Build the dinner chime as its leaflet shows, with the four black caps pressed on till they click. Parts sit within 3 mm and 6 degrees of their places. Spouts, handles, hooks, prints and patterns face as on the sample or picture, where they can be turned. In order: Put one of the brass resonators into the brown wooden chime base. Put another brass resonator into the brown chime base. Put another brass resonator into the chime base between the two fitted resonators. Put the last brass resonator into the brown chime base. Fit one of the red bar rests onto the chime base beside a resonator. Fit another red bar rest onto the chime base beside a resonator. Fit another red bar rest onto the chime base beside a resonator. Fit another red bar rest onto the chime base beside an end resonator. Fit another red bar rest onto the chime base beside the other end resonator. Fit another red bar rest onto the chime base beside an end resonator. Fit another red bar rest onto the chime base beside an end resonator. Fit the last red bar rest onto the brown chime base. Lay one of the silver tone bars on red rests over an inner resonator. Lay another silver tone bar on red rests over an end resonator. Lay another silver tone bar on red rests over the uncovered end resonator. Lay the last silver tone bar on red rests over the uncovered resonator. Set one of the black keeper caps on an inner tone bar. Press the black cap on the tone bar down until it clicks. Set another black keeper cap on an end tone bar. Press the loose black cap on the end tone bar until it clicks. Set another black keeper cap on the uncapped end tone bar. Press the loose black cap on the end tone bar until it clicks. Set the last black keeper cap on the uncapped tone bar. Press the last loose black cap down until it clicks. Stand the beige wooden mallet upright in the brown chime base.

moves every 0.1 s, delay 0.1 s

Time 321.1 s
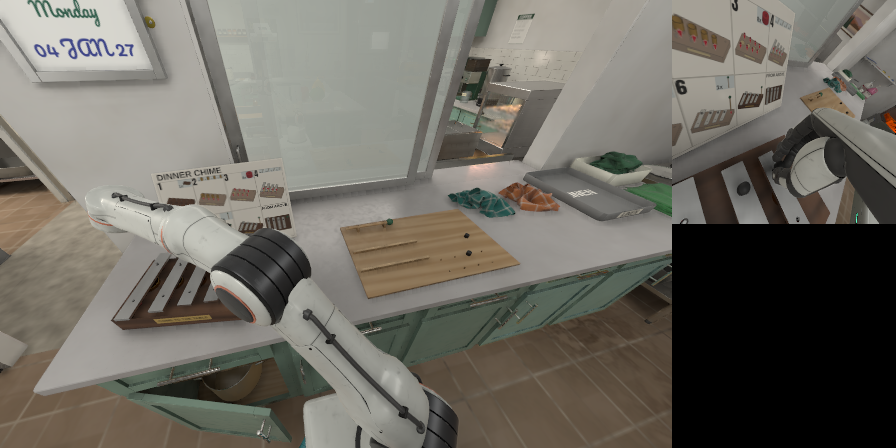C539 R410632372501600500578499562007t521551676i534579678m509580678r486560580l469560572e478561299

R498500499499500497500
R499500499499500497500
R501500500
R502501499
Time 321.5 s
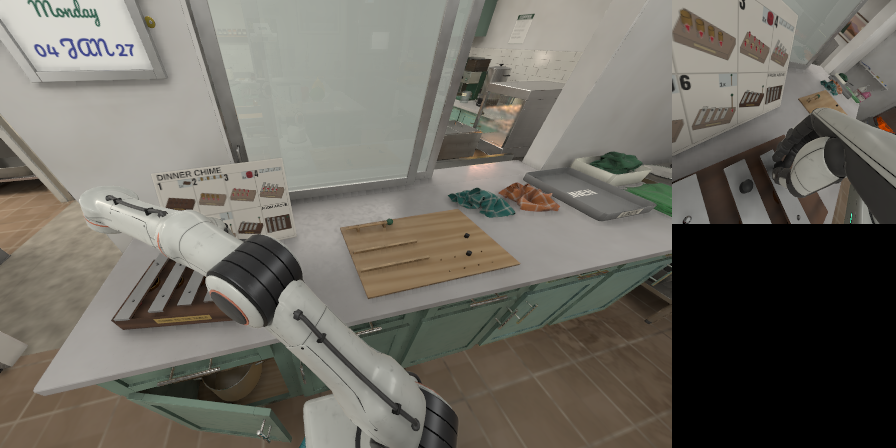C539 R410632372506600498578497562007t521551676i534579678m509580678r486560580l469560572e475565300

R503501499
R503501499
hold
R502501499
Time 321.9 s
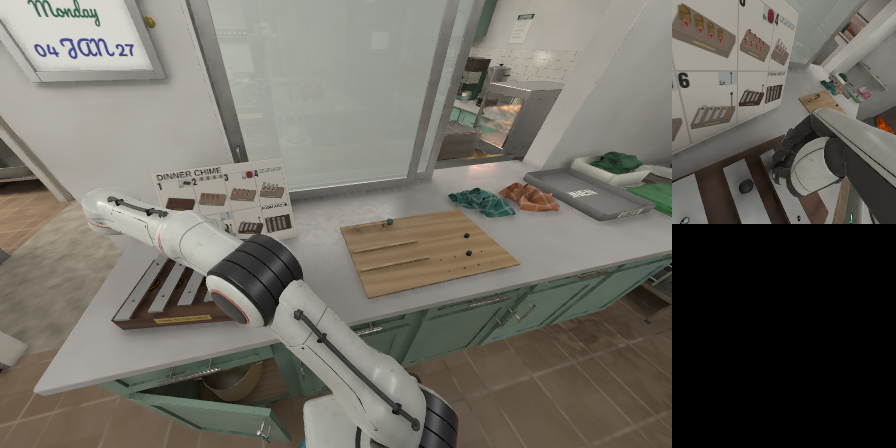C539 R410633372505600498578497562007t521551676i534579678m509580678r486560580l469560572e475564300

R501503499t503511497i498491496m500498499r500501499
R501503500t503509498i498492497
R501503500
hold
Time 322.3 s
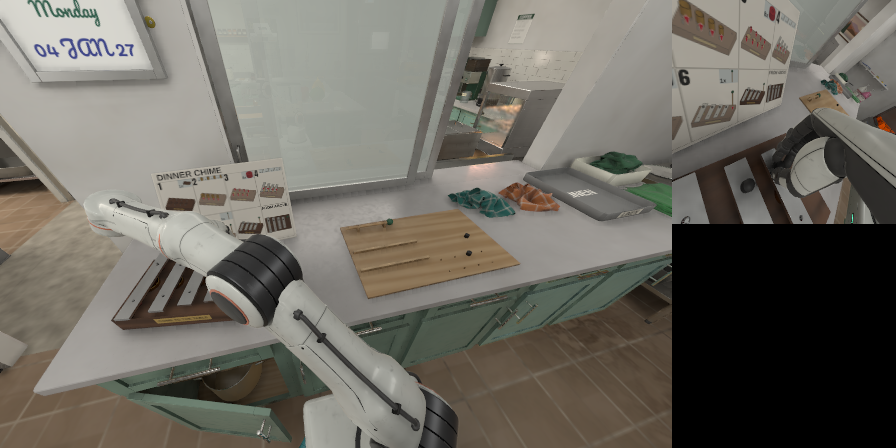C539 R410635372505600498578497562007t521551677i533579678m509580677r486561579l469560572e475565300

R501501499
Rt503512497i498491497
R501499499t504514496i498490497m500497499
Rt504513496
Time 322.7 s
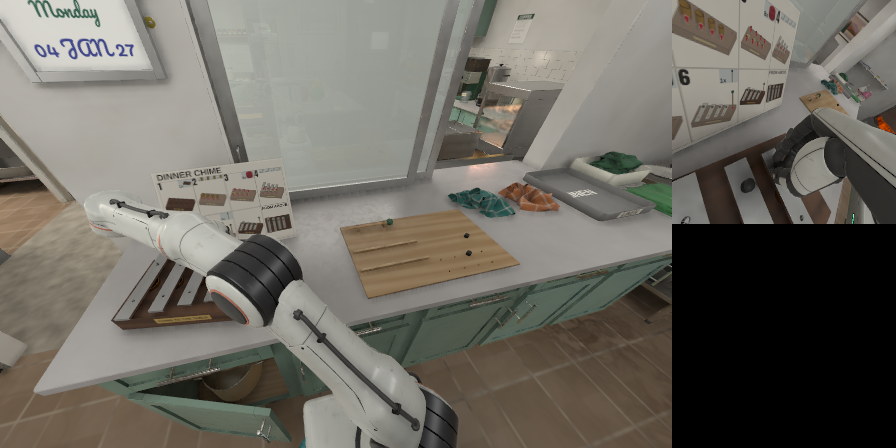C539 R410635372505600499578497562007t521551677i534579678m509580678r486561579l469560572e475565300

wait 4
Rt503511497i498491497
R502499500t501504499i499496499m500499500
Rt500499500i500501500m500501500
Rt500499500
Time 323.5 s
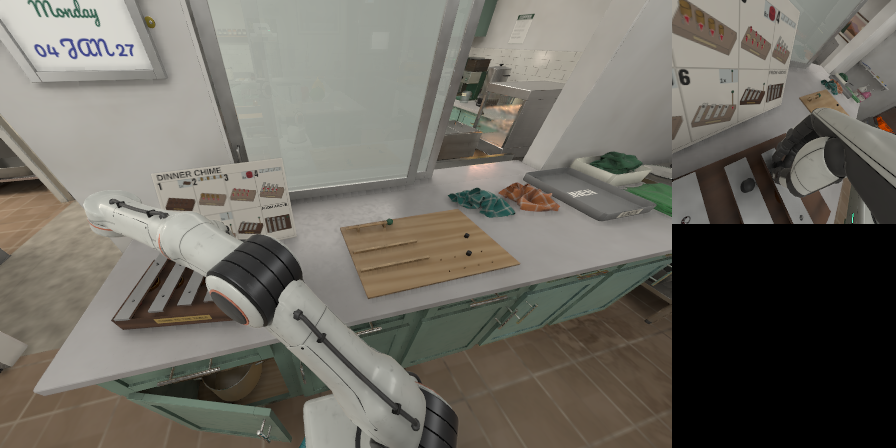C539 R410634372505600498578497562008t521551677i534579679m509580678r486561579l469560572e475564300

Rt500499500i500502500m500502500
Rt501498500i500502500m500503500
Rt501496500i500505500m500505500r500500501l500500501
Rt501493500i500508500m500507500r500499502l500500504
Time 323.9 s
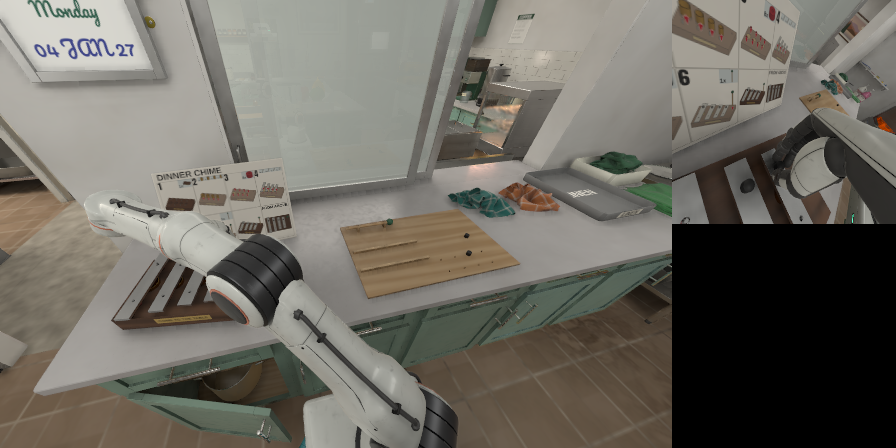C539 R410634372505600498578497562013t521548677i534582679m509583678r486561579l469560572e475564300

Rt500496500m500505500r500497509l501497507
Rt500499500i500503499r500498506l501496508
R501498499r500496506l501497506
R501497499r500498505l500500502
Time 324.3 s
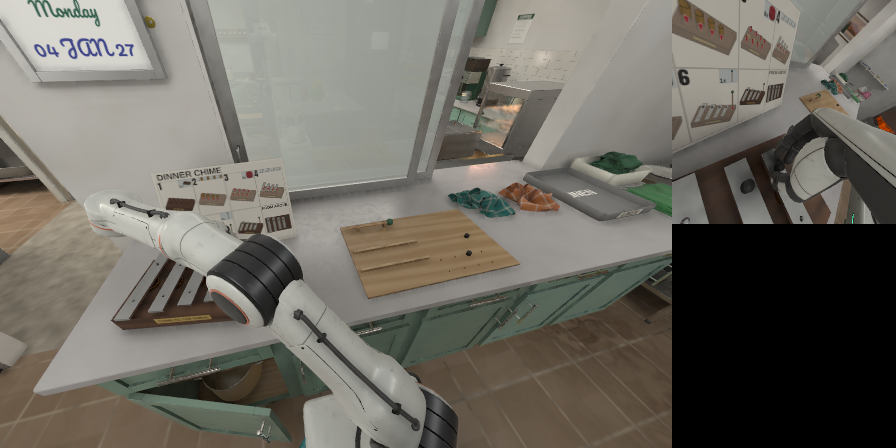C539 R410635372505600498578497562024t521544677i534588678m509589678r486558587l469556580e475564300

R501496499l501500503
R501493499r500500503
R502490498r500500502
R502492498r500501502l500499501
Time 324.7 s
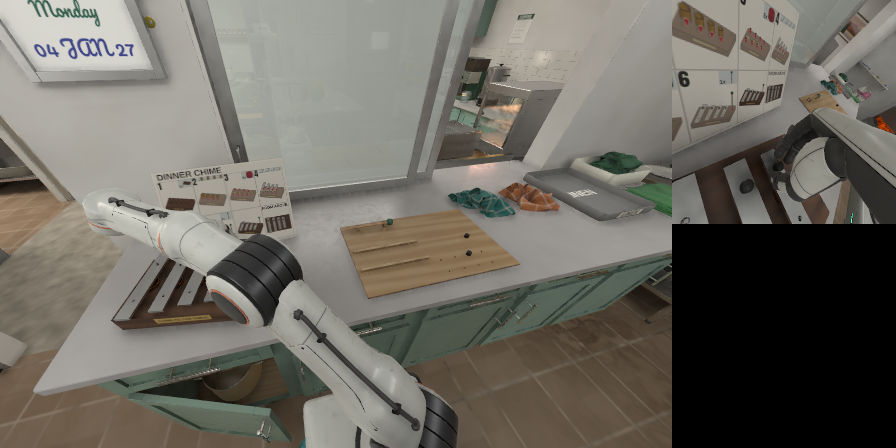C539 R410632372505600499578497562023t521544677i534588678m509589678r486556592l470556584e476564300

Rr500501502
hold
hold
Rt500502500m500499500
Rt500506500i500496500m500495500
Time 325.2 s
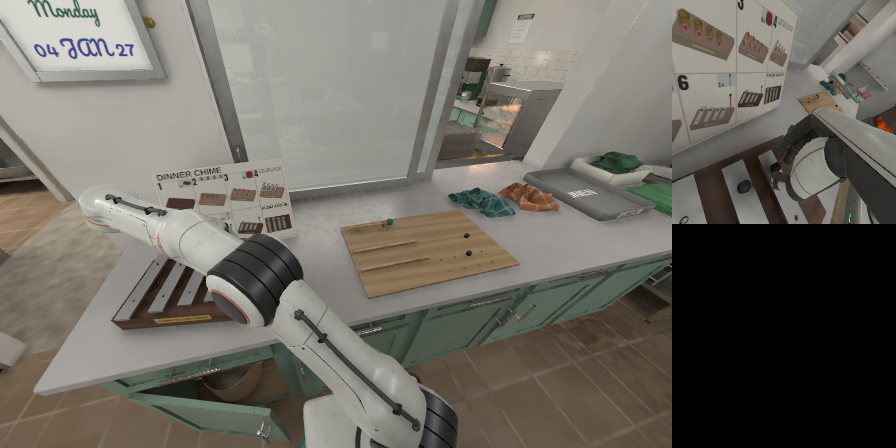C539 R410631372505600498578497562023t521545677i534588678m509589678r486557594l469555584e476564300

hold
Rt500505500i500496500m500495500
Rt500505500i500496500m500495500
Rt500505500i500496500m500495500
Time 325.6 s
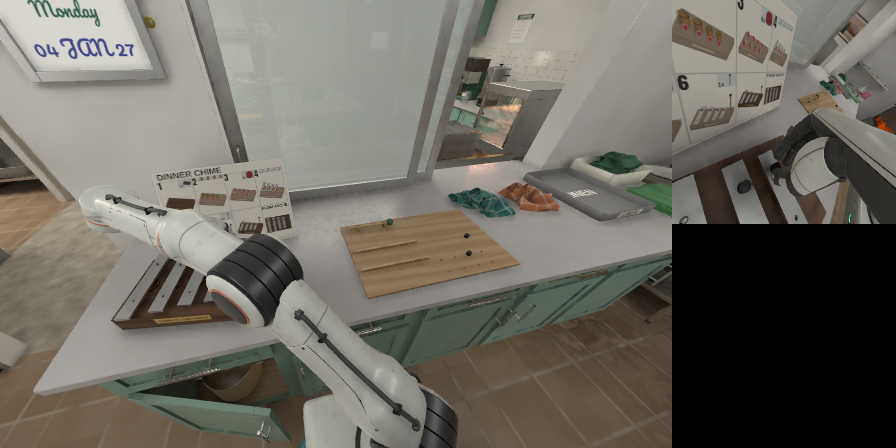C539 R410631372505600498578497562010t521551677i534583678m509582678r486557594l469555584e476564300

Rt500505500i500496500m500495500
Rt500505500i500496500m500495500
Rt500505500i500496500m500495500
Ri500495500m500496500
